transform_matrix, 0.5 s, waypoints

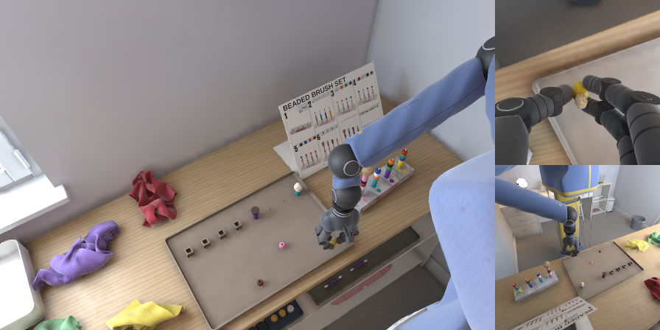R 471 -330 78, 1 1 -100, 53 85 1, 8, tips 0 -16 177, 15 15 178, -15 14 178. Base. Camera 133 215 1258, 50 -36 -79, -64 -77 -6
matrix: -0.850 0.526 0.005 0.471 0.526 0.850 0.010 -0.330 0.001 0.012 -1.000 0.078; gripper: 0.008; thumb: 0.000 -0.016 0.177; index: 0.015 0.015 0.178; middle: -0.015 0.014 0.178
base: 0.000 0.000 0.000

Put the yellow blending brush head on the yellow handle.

matrix: -0.850 0.527 0.002 0.472 0.527 0.850 0.007 -0.330 0.002 0.007 -1.000 0.081; gripper: 0.000; thumb: 0.000 -0.009 0.174; index: 0.015 0.010 0.177; middle: -0.015 0.010 0.177
